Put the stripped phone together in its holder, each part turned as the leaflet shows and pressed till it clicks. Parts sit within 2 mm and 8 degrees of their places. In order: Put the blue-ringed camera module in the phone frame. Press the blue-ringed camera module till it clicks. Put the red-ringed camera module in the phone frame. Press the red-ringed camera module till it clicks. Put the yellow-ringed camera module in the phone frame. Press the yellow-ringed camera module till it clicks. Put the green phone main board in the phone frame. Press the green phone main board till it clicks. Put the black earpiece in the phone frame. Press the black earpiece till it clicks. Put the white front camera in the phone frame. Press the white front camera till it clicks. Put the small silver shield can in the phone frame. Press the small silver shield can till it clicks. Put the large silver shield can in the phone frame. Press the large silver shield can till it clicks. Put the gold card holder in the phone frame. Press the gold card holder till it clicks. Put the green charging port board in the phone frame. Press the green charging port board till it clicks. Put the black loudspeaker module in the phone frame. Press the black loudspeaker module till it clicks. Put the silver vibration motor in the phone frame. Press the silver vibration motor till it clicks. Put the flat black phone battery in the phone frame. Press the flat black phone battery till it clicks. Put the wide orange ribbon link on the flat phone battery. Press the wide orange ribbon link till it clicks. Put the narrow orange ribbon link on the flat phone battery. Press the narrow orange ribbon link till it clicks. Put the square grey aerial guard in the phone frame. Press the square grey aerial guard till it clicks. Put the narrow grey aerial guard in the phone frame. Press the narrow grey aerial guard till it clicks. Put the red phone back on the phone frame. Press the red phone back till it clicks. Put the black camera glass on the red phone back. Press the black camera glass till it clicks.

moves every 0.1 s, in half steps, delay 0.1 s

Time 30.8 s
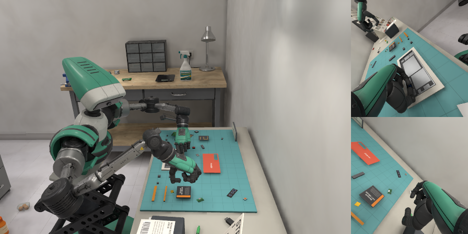C524 R503648450500600500600500510016t517525606i517569607m506543574r490540566l478539560e407636423 L500682554500600501508499600001t518466607i519444609m507455563r490457555l478458551e461648646

L500500500
hold
hold
hold
hold
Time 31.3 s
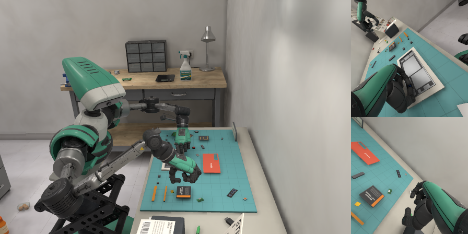C524 R503648450500600500600500510016t517525606i517569607m506543574r490540566l478539560e407636423 L500682554500600501508499600001t518466607i519444609m507455563r490457555l478458551e461648646

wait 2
Lt500497499i500503498
Lt500501500i500499500
hold
Lt500502500i500498500
Lt500503500i500497500
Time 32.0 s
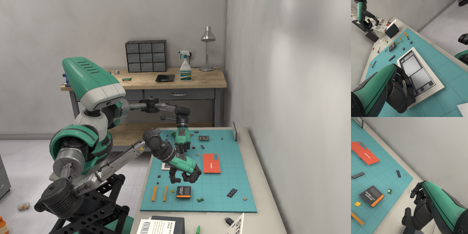C524 R503648450500600500600500510016t517525606i517569607m506543574r490540566l478539560e407636423 L500682554500600501508499600003t518467606i519443608m507455563r490457555l478458551e461648646

hold
hold
Lt500502501
L500496502
L500490502t500502501
L500490500t500501500i499499500m500500501r500501501l500500501
